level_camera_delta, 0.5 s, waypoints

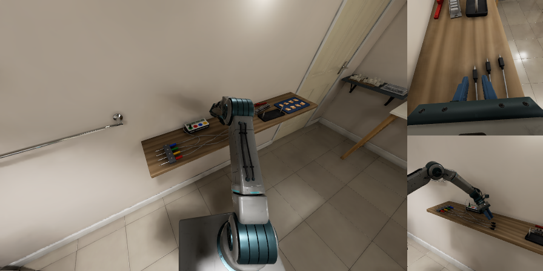R 210 639 775, 59 74 32, 47 0 -88, 28. Base. Camera 686, 0 70 71, 100 0 0

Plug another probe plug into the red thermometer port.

R520530511500500500500 B500500500
